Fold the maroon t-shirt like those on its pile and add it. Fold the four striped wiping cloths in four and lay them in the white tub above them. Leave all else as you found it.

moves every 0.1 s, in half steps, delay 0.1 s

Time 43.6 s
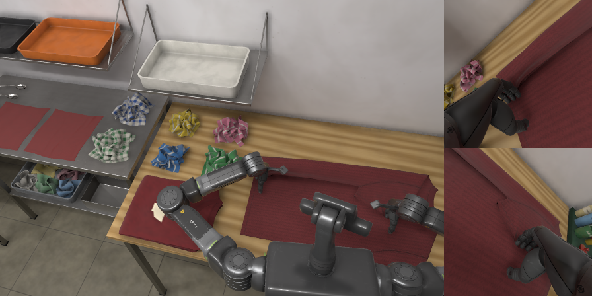C552 R618819404495598480523521595052t515513624i521580625m504580625r487581621l472583609e677779343 L508819452495598480477479405052t515486624i521420625m504419625r488419622l472417610e431778411

R502476510 L508474516
R502472514 L512476522
R502474512 L512488524
R498476510 L512498528
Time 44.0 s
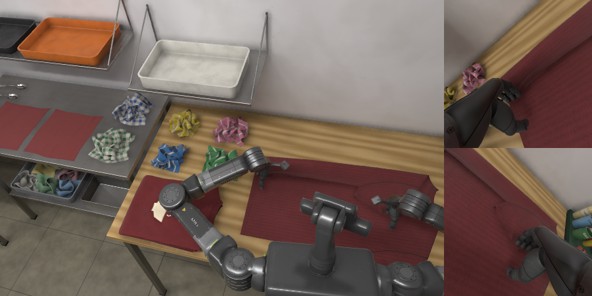C552 R618815406495598480523521595052t515513624i521580625m504580625r487581621l472583609e677779345 L510816456495598480477479405052t515486624i521420625m504419625r488419622l472417610e434777413

R500478510 L512504530
R498480510 L508512524
R498480508 L504516514
R498480508 L500514506
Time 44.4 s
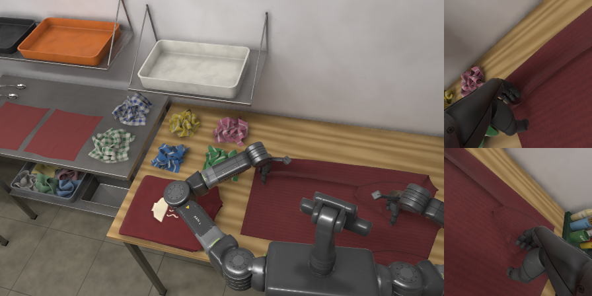C552 R618811408495598480523521595052t515513624i521580625m504580625r487581621l472583609e677778349 L512818461495598479477479405052t515486624i521420625m504419625r488419622l472417610e437778415

R498482506 L500512506
R498486506e498494512 L502508512
R500486506e500492508 L504502520
R500486506 L508498528
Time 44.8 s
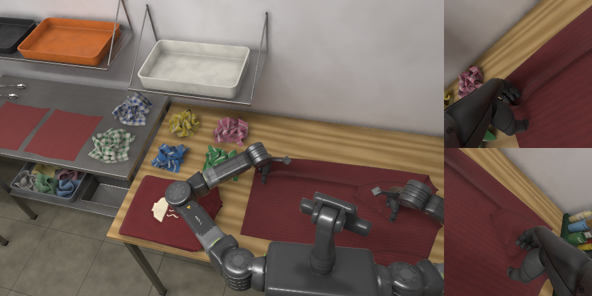C552 R618809410495598480523521595052t515513624i521580625m504580625r487581621l472583609e676777351 L513820463495598479477479405052t515486624i521420625m504419625r488419622l472417610e438779416

R500488506 L510496534e520494514
R498488506 L508498534e520492512
R498486506 L506496528
R498482508 L504490518
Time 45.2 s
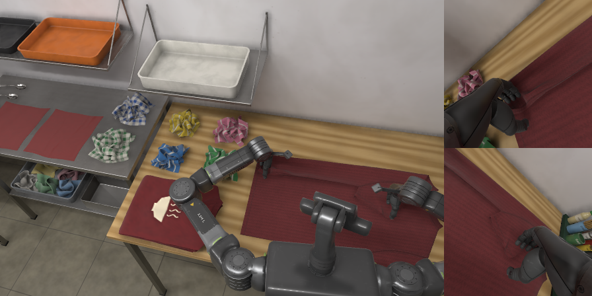C552 R618806412495598480523521595052t515513624i521580625m504580625r487581621l472583609e676777352 L514820470495598479477479405052t515486624i521420625m504419625r488419622l472417610e442778419

R500482510 L502482508
R500478512 L502464504
R498476512 L500452500
R498482508 L498462500
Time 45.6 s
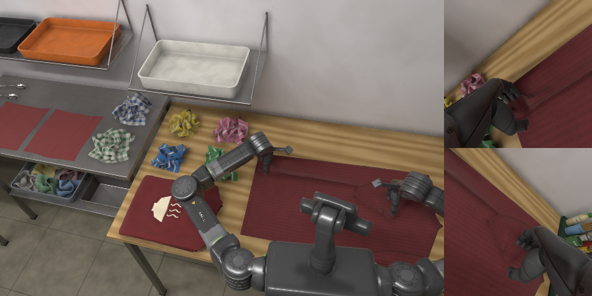C552 R618803414495598480523521595052t515513624i521580625m504580625r487581621l472583609e675776356 L515814472495598480477479405052t515486624i521420625m504419625r488419622l472417610e443776420

L498482498
hold
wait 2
R498498498 B497500500
B489501500
